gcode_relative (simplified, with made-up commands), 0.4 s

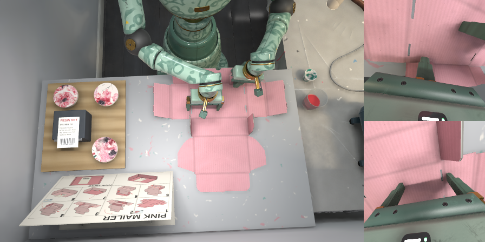R 505 -59 19, 9 -7 -99, -15 -99 5, 108. L 436 90 28, -4 -24 -97, -16 -96 25, 0. Base. Camera 820 -188 1086, -25 3 -97, 18 98 -1

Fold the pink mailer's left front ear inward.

T1 G91 G1 X0.0 Y0.0 Z0.0 A0.0 B0.0 C0.0 S107.7
T2 G91 G1 X22.3 Y51.5 Z44.1 A-1.3 B-6.0 C0.0 S0.3
